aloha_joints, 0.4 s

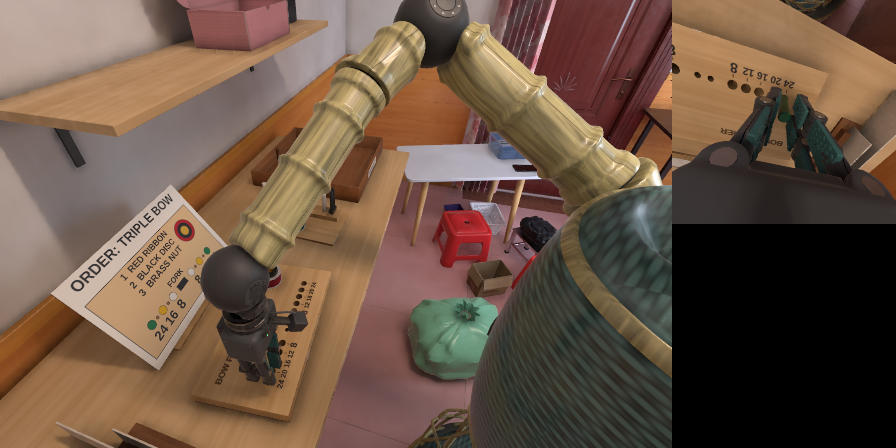R joints 127 -12 70 105 -57 -59 64, 437 336 85, 0 0 -100, -59 80 0, 19. Torso joints 554. Base. Camera 125 431 646, 59 -51 -63, -66 -75 -2
[2.210, -0.206, 1.221, 1.824, -0.987, -1.022, 1.109, 0.17, 0.554, 0.000, 0.000, 0.000]

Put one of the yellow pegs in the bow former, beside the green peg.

[2.234, -0.150, 1.249, 1.826, -0.957, -1.073, 1.072, 0.17, 0.555, 0.000, 0.000, 0.000]
